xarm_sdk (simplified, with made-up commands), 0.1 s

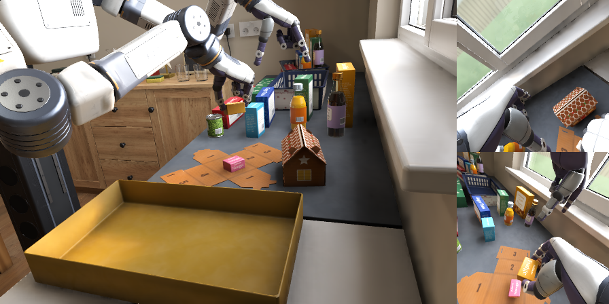R 493 45 175, -15 27 -95, 87 50 1, 27, tips 15 17 124, 14 73 125, 6 45 63, -10 42 57, -22 41 51. L 602 107 263, 0 0 -100, -100 0 0, 72, tips 15 12 123, 15 -105 124, 6 -44 74, -10 -40 67, -21 -39 59. Base. Camera 677 -716 369, -25 89 -38, 97 23 -9
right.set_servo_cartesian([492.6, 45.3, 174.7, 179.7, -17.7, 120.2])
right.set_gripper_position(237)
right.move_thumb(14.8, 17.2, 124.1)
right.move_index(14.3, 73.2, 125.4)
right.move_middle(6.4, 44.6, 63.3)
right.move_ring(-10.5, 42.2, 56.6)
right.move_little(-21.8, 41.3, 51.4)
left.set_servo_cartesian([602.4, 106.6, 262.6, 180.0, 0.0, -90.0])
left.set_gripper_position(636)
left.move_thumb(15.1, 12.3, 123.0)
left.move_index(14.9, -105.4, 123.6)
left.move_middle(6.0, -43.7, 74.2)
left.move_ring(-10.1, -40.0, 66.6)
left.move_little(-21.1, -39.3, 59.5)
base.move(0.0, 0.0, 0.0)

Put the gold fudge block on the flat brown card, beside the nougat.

right.set_servo_cartesian([454.2, 66.4, 160.7, 179.7, -18.2, 126.2])
right.set_gripper_position(102)
right.move_thumb(15.2, 25.9, 123.0)
right.move_index(15.3, 64.9, 124.3)
right.move_middle(6.4, 44.2, 63.3)
right.move_ring(-10.7, 42.4, 56.5)
right.move_little(-21.4, 41.3, 51.2)
left.set_servo_cartesian([602.3, 106.5, 263.0, 180.0, 0.0, -90.0])
left.set_gripper_position(635)
left.move_thumb(15.1, 12.0, 123.1)
left.move_index(14.8, -105.7, 124.2)
left.move_middle(6.1, -43.9, 74.5)
left.move_ring(-10.2, -40.3, 66.8)
left.move_little(-20.9, -39.3, 59.5)
